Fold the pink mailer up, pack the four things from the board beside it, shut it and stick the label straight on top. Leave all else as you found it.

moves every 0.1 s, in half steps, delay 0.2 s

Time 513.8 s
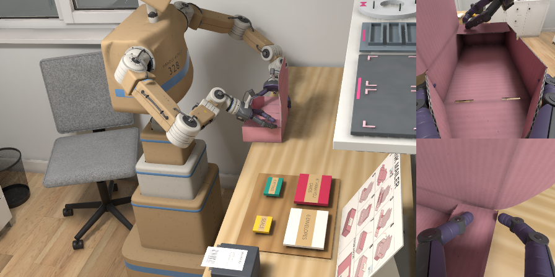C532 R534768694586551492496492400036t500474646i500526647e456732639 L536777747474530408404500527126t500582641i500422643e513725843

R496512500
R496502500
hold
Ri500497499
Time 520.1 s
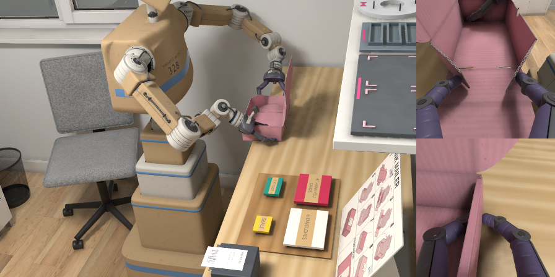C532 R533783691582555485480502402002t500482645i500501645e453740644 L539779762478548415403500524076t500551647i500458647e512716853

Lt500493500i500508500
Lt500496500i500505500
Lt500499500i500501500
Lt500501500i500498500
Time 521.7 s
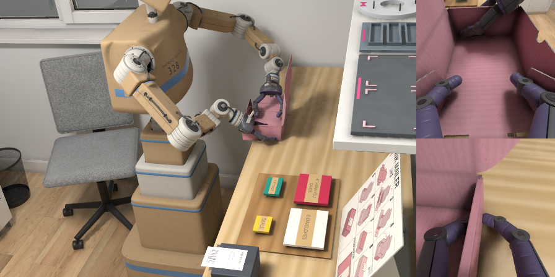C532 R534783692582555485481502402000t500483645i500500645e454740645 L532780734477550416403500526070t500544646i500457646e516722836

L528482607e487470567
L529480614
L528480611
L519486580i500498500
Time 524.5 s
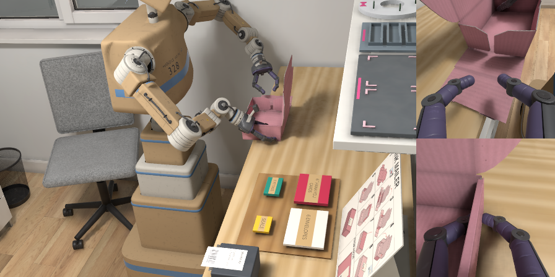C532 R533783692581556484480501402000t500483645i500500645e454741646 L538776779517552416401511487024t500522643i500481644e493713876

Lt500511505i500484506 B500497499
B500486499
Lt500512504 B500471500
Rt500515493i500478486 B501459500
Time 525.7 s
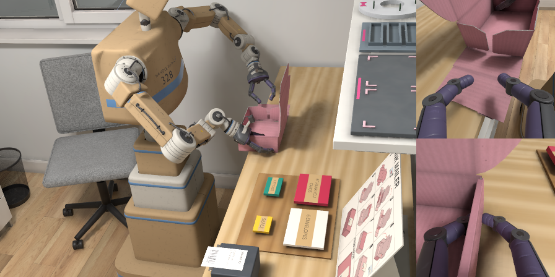C532 R528783673582555483479501402000t500483645i500500645e449740627 L532776759517552416401510487034t500526646i500475646e488713857

R496502498 L462492560501444485500
R496504500 L440498564502432483500
R496506500 L432512549504432487500
L455540534496432503500
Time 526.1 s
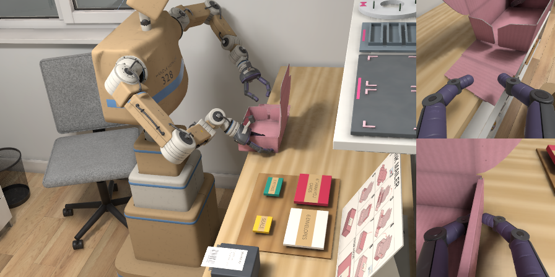C532 R528783673581556483479501402000t500483645i500500645e449740627 L528775767540550423408517464034t500526646i500475646e480710862

R498506499 L487566518484436519500
L502574505478442518500
L503566499480448515500e498606444
L514542494487464509500
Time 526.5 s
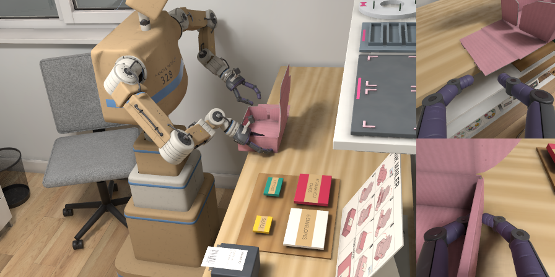C532 R528783673581556484479502402000t500483645i500500645e448741627 L522785773567550445433510427034t500526646i500475646e475721862

L528514487494482504500
L526486488497490501500
L514464494500494500500
L510432489513520491500
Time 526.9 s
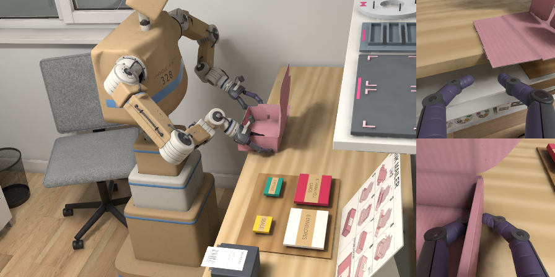C532 R528783673581556484479502402000t500483645i500500645e448741627 L526792773575550457450500414034t500526646i500475646e475735853

L515400478525550481500
L516386457527566476500
L515384436526570475500
L512396415521562475500
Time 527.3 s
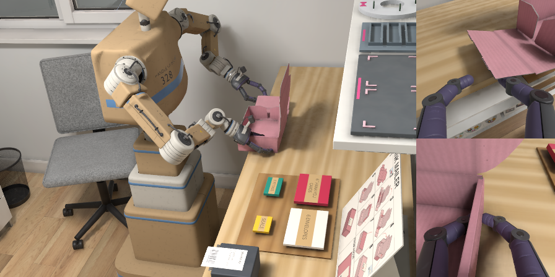C532 R528783673581556484479502402000t500483645i500500645e448741627 L529777769570549448434514426034t500526646i500475646e478726857

L511414403516550477500
L511438394509532482500
L516458394503514488500e580518423
L517480401499494497500
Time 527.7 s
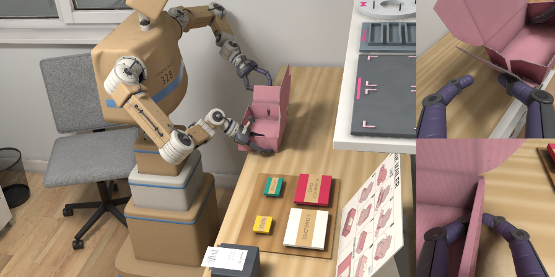C532 R528783673581556484479502402000t500483645i500500645e448741627 L532757751554547430416536459034t500526646i500475646e486713858

L519498416496476505500t500501500
L520516432492458512500
L522532446487444518500e532568393
L520546463482438523500e521558392
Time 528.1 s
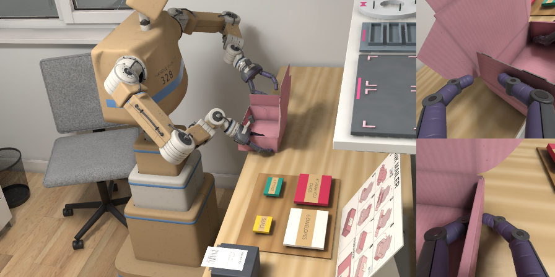C532 R528783673581556484479502402000t500483645i500500645e448741627 L537755732560545434420536452034t500525646i500475646e501719841

L517558475481434526500e527530384
L511560487479438525500
L509554495477446520500
L506546501482460514500
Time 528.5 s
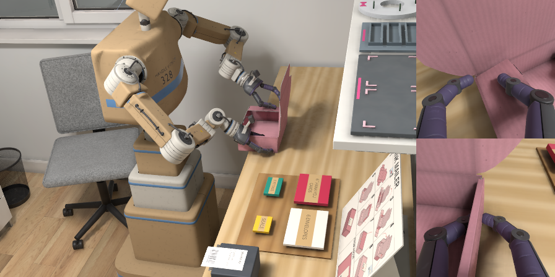C532 R528783673581556483479501402000t500483645i500500645e449741627 L541765725576550457444516419034t500526646i500475646e507729819

L502538501488474510500t500501500e492524461
L499522502495488506500e489524481
Le492516494
L497500501
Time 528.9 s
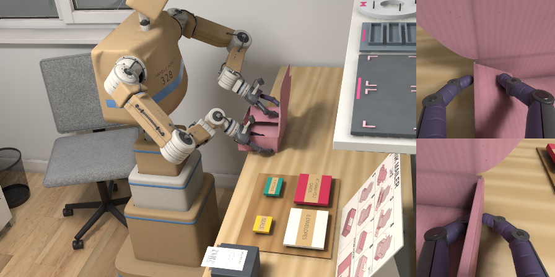C532 R528783673581556483479501402000t500483645i500500645e449741627 L543774725580553471465500406035t500527646i500475646e510729805

hold
hold
L498502504i500504500
L501504507500498500500
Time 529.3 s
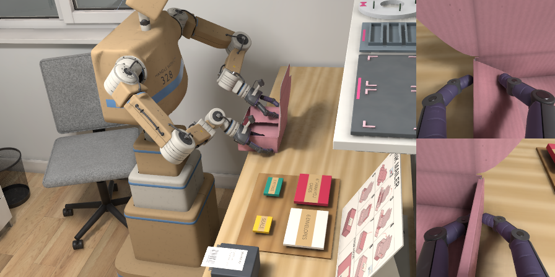C532 R528783673581556483479501402000t500483645i500500645e449741627 L543774725580553471466500406036t500527646i500475646e509730804

L502506510i500505500
L503506508i500505500
L503506508i500505500
L501506507501498498500i500505500
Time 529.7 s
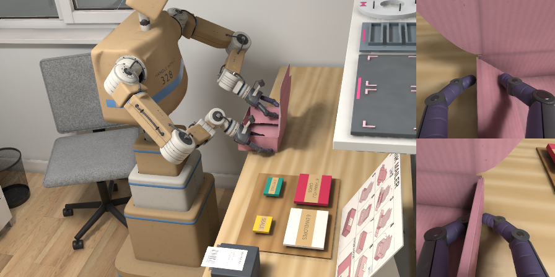C532 R528783673581556483479501402000t500483645i500500645e449741627 L543775727580553471466500406032t500528646i500479646e509730804

L501506507t500499500i500505500
L501504507500498500500t500500501i500505500
L501504507t500500501i500505500
L499504502t500499500i500505500
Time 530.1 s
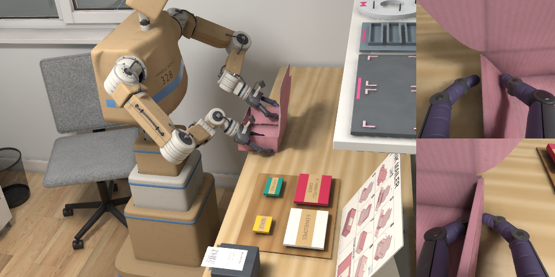C532 R528783673581556483479501402000t500483645i500500645e449741627 L544777728580553472467500406027t500528646i500485646e509730805

Lt500499499i500505500
Li500505500
L497500501i500505500
Lt500495499i500505498
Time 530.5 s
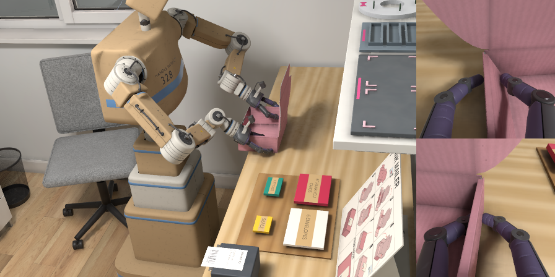C532 R528783673581556483479501402000t500483645i500500645e449741627 L544778728580553473468500405022t500529646i500490647e509731805

Lt500486497i500516492
Lt500479493i500526484
Lt500486495i500521488
Lt500488496i500522488
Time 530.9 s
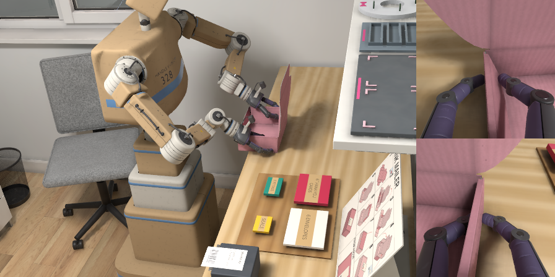C532 R528783673581556483479501402000t500483645i500500645e449741627 L545778729580553473468500405013t500523645i500494646e509731805

Lt500487495i500524485
Lt500484494i500527483
hold
hold
L495496497
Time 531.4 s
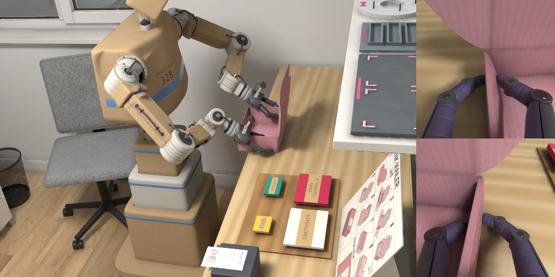C532 R528783673581556484479502402000t500483645i500500645e448741627 L545778729580553473468500405011t500522645i500494645e509731805

hold
Lt500487495i500524486
L495500497t500492497i500518490
L495504497t500495498i500513493
L495508497t500497499i500511495e491516496
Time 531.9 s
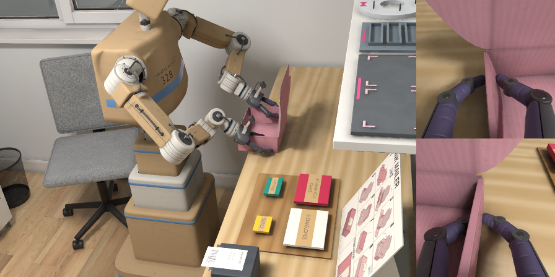C532 R528783673581556484479502402000t500483645i500500645e448741627 L545778729580553473468500405010t500521644i500494645e509731805

L495512497t500498499i500508496e489520495
L495514497t500499500i500507497e488520497
L496516498t500499500i500506497e488520497
Lt500500501i500506498e490516497
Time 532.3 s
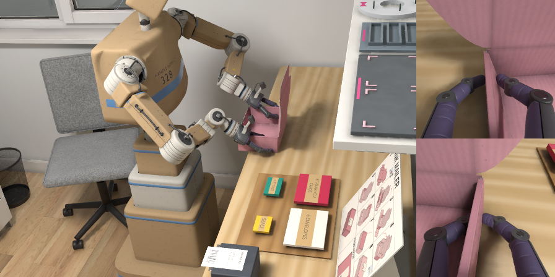C532 R528783673581556484479502402000t500483645i500500645e448741627 L545779729580553473468500405012t500523644i500494645e508733805

L496510498i500505498
hold
Lt500498499i500505498
Lt500497499i500506498
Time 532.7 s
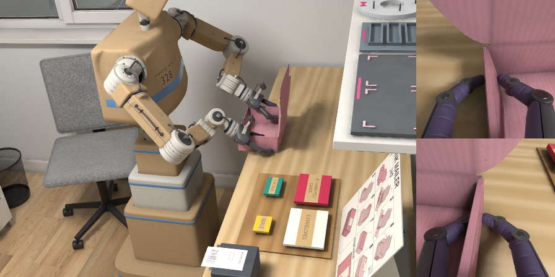C532 R528783673581556484479502402000t500483645i500500645e448741627 L544780729579554472468499405015t500524646i500493645e506736806

Lt500491497i500515493
Lt500483494i500526486
L499506497t500481492i500529482
L499502497t500480492i500530482
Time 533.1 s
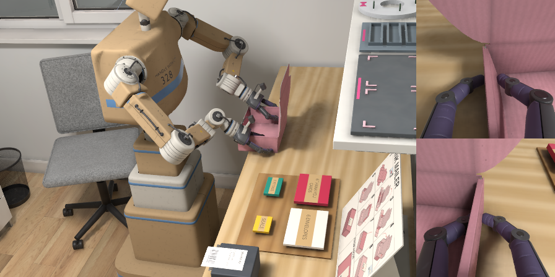C532 R528783673581556484479502402000t500483645i500500645e448741627 L544780729579555472467499405013t500523645i500493645e505736806

L499498497
L499496497
L498494495i500529482
Lt500488495i500528482
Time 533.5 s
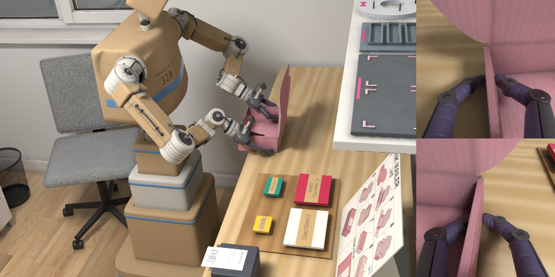C532 R528783673581556484479502402000t500483645i500500645e448741627 L544780729579555473468500405005t500518644i500496645e506736806

hold
hold
hold
L495500493t500489496i500524485
L495504493t500492498i500520489
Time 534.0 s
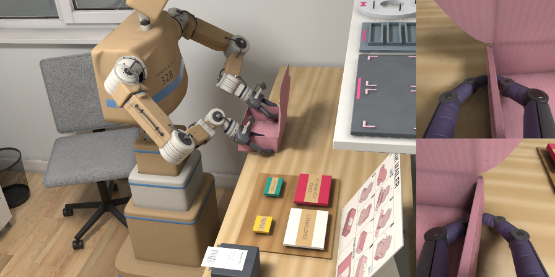C532 R528783672581556484479502402000t500483645i500500645e448741627 L545780729580554473468500405001t500515643i500498644e507735805

L496508494t500495498i500518491
Rt500516493i500475484 L496512494t500497499i500516492
L496518494t500498499i500514493
L496522494t500497499i500513494
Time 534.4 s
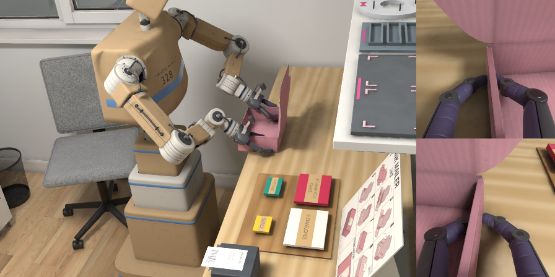C532 R528783672581556484479501402000t500483645i500500645e448741627 L545781729580554473468500405001t500515644i500498645e506735806

L496524494t500498499i500512494
L496526494i500511495
hold
Lt500497499
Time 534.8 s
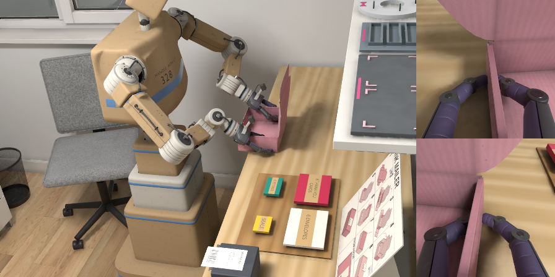C532 R528783672581556483479501402000t500483645i500500645e448741627 L544782730579555472467499406002t500516644i500498645e504737808

Li500510496
Lt500498500
R499504497499500497500t500515494i500476485 L501512485t500496499i500512494
R496504476499504497500t500513494i500478486 L504510464501502494500t500494498i500514492
R492500452499506497500t500512495i500479487 L508506437501506494500i500515492
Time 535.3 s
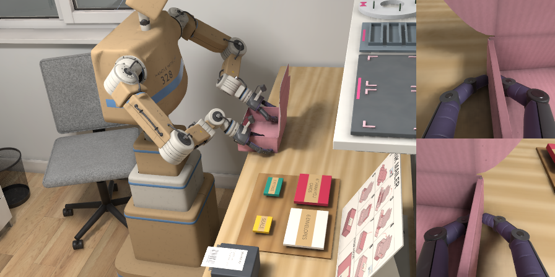C532 R528783672581556484479502402000t500483645i500500645e448741627 L544783730578555471466498406002t500517644i500498645e504738809

R489498439498508499500i500480488 L510502425502508496500
R489496435500510500500t500511496i500481489 L509498422502510496500
R489494439501510498500e472492471 L509494427499510497500
R489494444501510498500i500482489 L508490433499508497500
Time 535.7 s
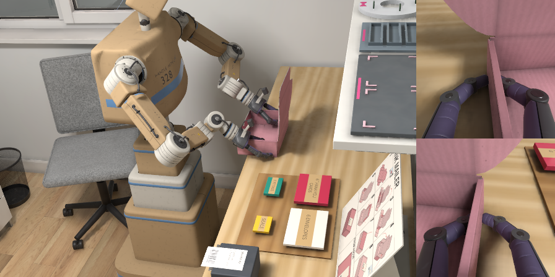C532 R526783664580556480475502403001t500483645i500500645e444741622 L545783721577556468462498407001t500517644i500499644e500744804

R492492465 L504490460t500492497i500515492
L499492484
Lt500493498i500512494
Rt500509496i500484491 L499496502500502500500t500497500i500507498
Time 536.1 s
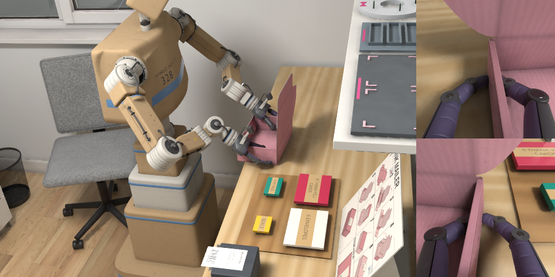C532 R525783652579557476469502405001t500483645i500500645e438740617 L547782708575556464457499410001t500517644i500499644e497746796

Rt500510496i500483490 Lt500496499i500509497
L497498501t500497499i500507497
B501499501
Lt500495498i500509495 B505492509
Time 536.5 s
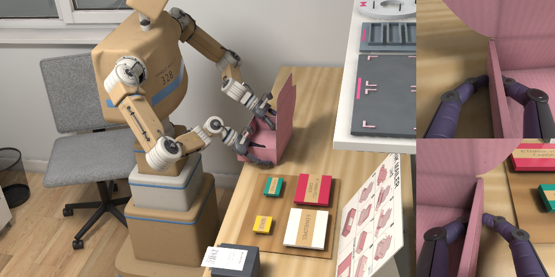C532 R525782652579556476469502405001t500483645i500500645e438740617 L547782708574556463456499410002t500518645i500499645e497747796

Lt500494498i500511494 B513479522
R497500501500500500500 Lt500493497i500513493 B521468534
L500500491t500491497i500515492 B524465536
B520470531
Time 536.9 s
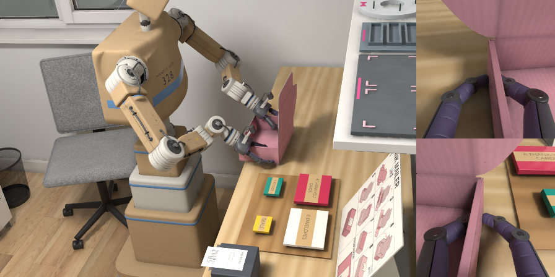C532 R528782652580556477472502404001t500483645i500500645e442740613 L549782709576555465459498409002t500518645i500499645e497747794

Lt500490496i500517491 B511483518
hold
hold
hold
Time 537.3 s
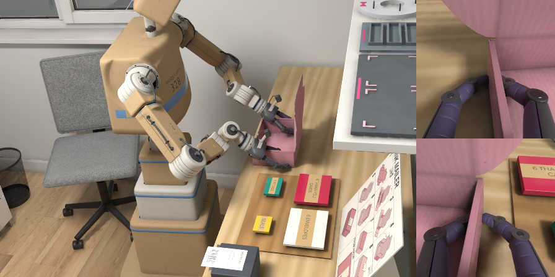C532 R540783646581557485480502402001t500483645i500500645e457739602 L556782704578556472467499406001t500517645i500499645e496747787

hold
hold
hold
hold
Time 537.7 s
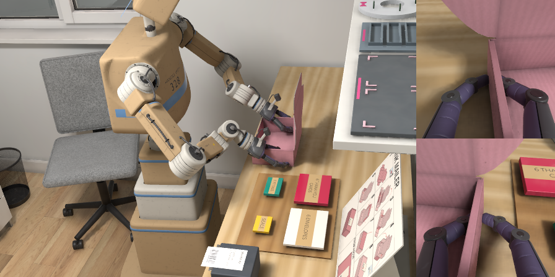C532 R539782647581556484480502402001t500483645i500500645e457739602 L556782705578556472467499406001t500517645i500499645e496747787

R496490503t500509496i500484491 L496492503t500491497i500515492
R496486503t500504498i500493496 L497486501t500496499i500507497
Rt500499500i500501500 Lt500501500i500499500
R496494503t500498500i500503500 Lt500502500i500497500
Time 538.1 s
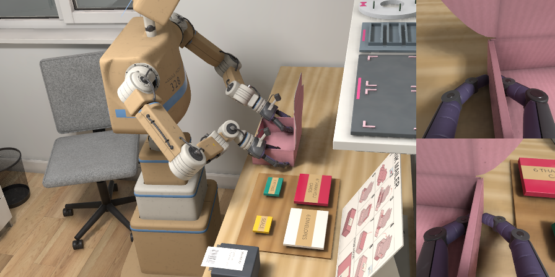C532 R540781647581556484480502402001t500482645i500500645e457739602 L555781705578556472467499406001t500517645i500499645e496747787

Rt500496500i500504500 Lt500504500i500496500
Rt500487500i500522500 L499496502t500514500i500478500
Rt500486501i500525501 Lt500515501i500476501
Rt500493500i500519501 Lt500509501i500481501
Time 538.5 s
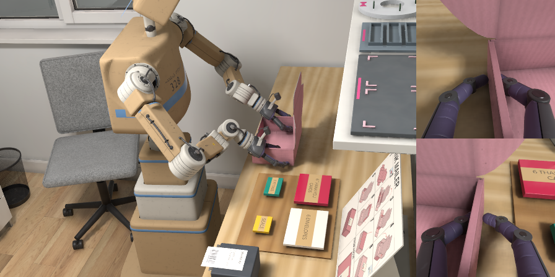C532 R539781647581556485480502402009t500479645i500504645e457739602 L555781705578556471467499406009t500521645i500496645e496746787

Rt500502500 Lt500499501i500492501
R496492503t500506500e492512512 L499492502t500494500
R498478504t500504500e477520524 L499480502i500499500e498484499
R498462504e466520537 L497462501t500497500e496468498
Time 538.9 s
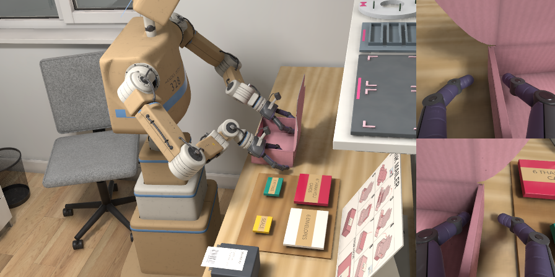C532 R539781647581556485480502402039t500470646i500526646e457739602 L556781705578556471467499406040t500531646i500475647e496746787

R496448503e464514542 L496448503e496458498
R497442501e467506546 L497442501e496456498
R497446501e472500544 L499446502e496458498
R499452502e475494541 L497454501e496460498
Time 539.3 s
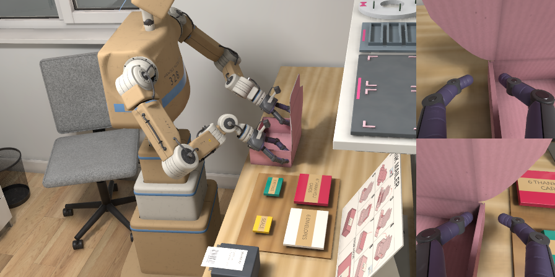C532 R539773647581557485480502402036t500473646i500526646e451742607 L556772705578555472467499406036t500527646i500474647e496740787

R497460501e476490540 L497460501e496462498
R497460501e475490541 L497460501e496462498
R499456502e474490550 L497456501e496460498
R498456504e470492561 L496456503e496460500
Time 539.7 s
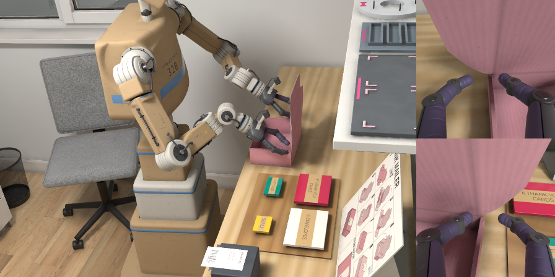C532 R539763647581557485480502402036t500473646i500526646e445741615 L556763705578555472467499406036t500527646i500474647e495732787

R496464503e465492568 L496464503e494462499
R497478501e463498571 L499480502e495472497
R497492501e477504553
Re491506527
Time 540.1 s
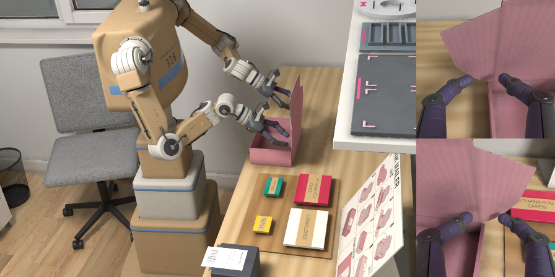C532 R539756648581557485480502402036t500473646i500526646e438740627 L555756705578556472467499406036t500527646i500474647e495723787

hold
hold
R495498493501502503500t500498500i500502500 L497492501498504499500t500498500i500501500
R470510457504506520500t500486500i500514500 L500474504495522493500t500495500i500505500
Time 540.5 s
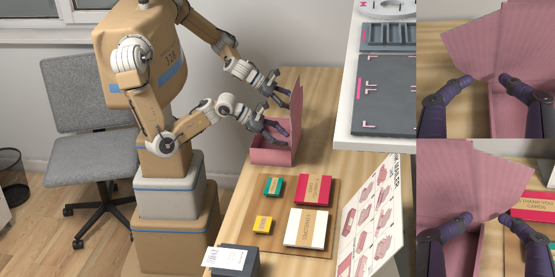C532 R539756648581556484480502402036t500473646i500526646e435740634 L556756705578556472467499406036t500527646i500474647e494721787

R445524416508512539500t500475500i500525500 L504454506490542488500t500495500
R435530391510514545500t500468500i500534500 L505444509487552485500t500498500i500502500e489494583
R439528384508512539500t500465499i500534500 L505444509487554485500t500496499i500506499
R447524376506508525500t500464492i500538492 L505444509488556483500t500499500i500501500
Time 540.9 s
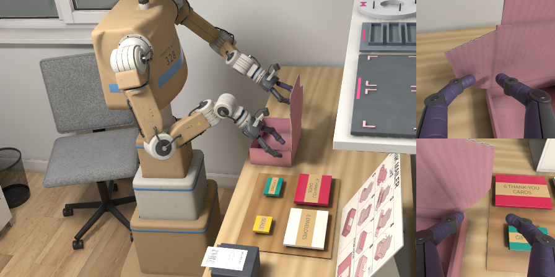C532 R534759638572567483475501403061t500460646i500537647e434740631 L556751705575551459453497412029t500523646i500477647e493723794

R460518372503504512500t500465483i500540483 L505446509487556485500t500495499i500506498
R486518369t500475484 L505444509487558485500t500500501i500500501
R517516368i500516489 L507444508487558485500t500501500
R546514373497500501500 L508444506487556485500i500498501
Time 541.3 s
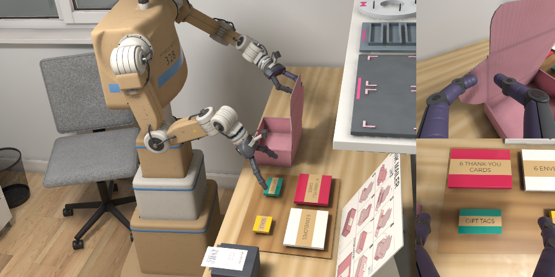C532 R522765610556581483470501405126t500410635i500590638e432742647 L557739706556537426420498439021t500519646i500482646e494716809

R563508375497498501500t500497496 L507444503489556486500t500501500
R567504375t500500499 L505444504489556486500
R568502377497498496500 L505446504489554486500
R564508386 L503462504491534491500
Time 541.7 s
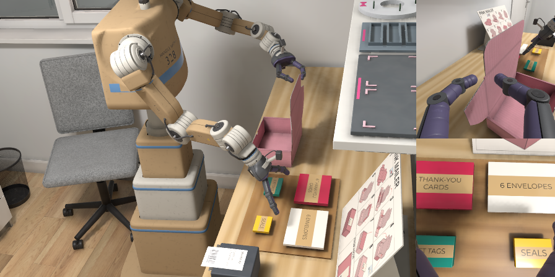C532 R531769588556581484471501404126t500401629i500598631e453734646 L558729707530527409405503470024t500521646i500480647e499707812

R554514406498500499500 L501480503
R531526440498500499500 L496492500498504499500
R512534475
R503526495 L496498503500500500500
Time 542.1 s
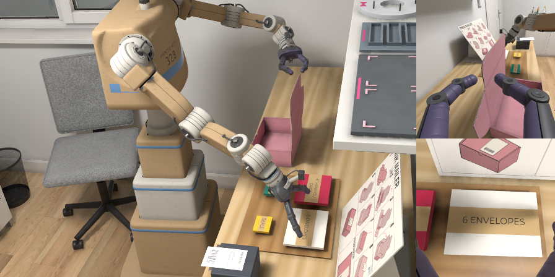C532 R545773563556581485473501404126t500401629i500598631e466721626 L559722707508521402401508494024t500521646i500480647e505699808

hold
hold
hold
hold
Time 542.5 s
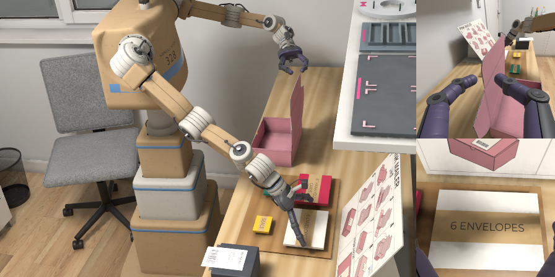C532 R546778562557581484473500404126t500401629i500598631e467718621 L559722707507521402400508494024t500521646i500480647e505699808

hold
hold
R497494501 L495496502
hold
L496498503
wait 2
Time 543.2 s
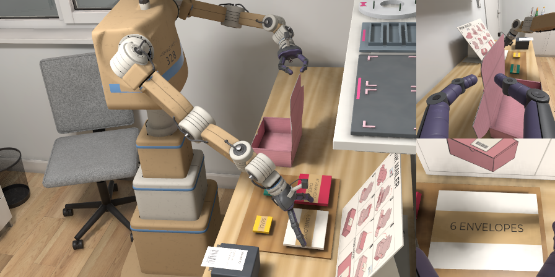C532 R546778561557581484473500404126t500401629i500598631e467718621 L558722707507521402400508494024t500521646i500480647e505699808

R491508500t500505504i500494503
R483520498
R485522499t500505504i500494503
R493512501t500504504i500494504
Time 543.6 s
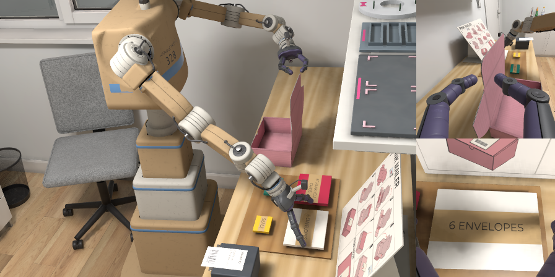C532 R545779561557581484473500404126t500404631i500595633e467718620 L558722708507521402400508494024t500521646i500480647e505699808

R496504503t500504503i500495504
Rt500504503
Rt500502502i500496504
Rt500505503i500492504
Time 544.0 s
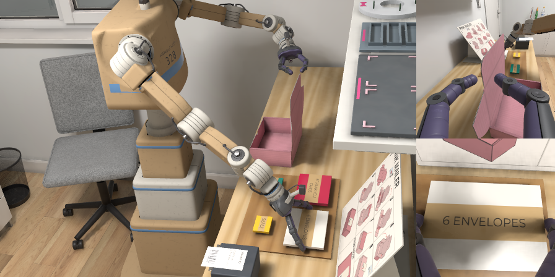C532 R544782561557581484473500404126t500409635i500589637e466718619 L558722707507521402400508494024t500521646i500480647e505699808

Rt500511506i500482508
Rt500516507i500473509
Rt500516507
R498498504t500517508i500473510
hold
R498496504
R498484504t500517508
R495466506
R481442526
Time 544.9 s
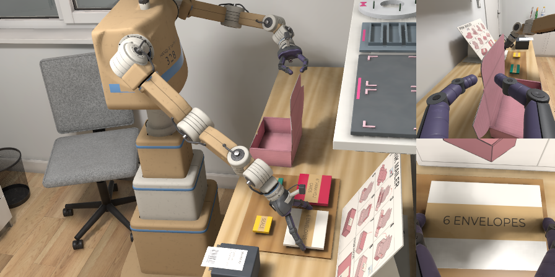C532 R544782561557581484473500404126t500411636i500587638e466718619 L558722707507521402400508494024t500521646i500480647e505699808

R462430555500502500500
R442446587
R430468608500502500500
R424484616
